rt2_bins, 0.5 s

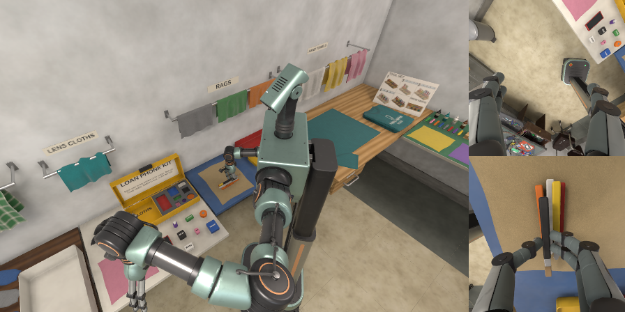R 345 -342 837, 0 0 -100, 71 -70 0, 9, tips 0 -14 145, 12 12 147, -12 12 147. L 373 520 1396, 0 0 -100, 0 -100 0, 126, tips 0 75 145, 12 -74 147, -12 -74 147. Base. Camera 88 717 2072, 15 -71 -69, -98 -18 -3

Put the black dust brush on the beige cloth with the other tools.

0 139 138 118 128 128 128 255 128 128 128 128 128 128 128 128 128 128 128 128 128 128 128 0 128 128 128 128 128 128 128 128 128 128 128 128
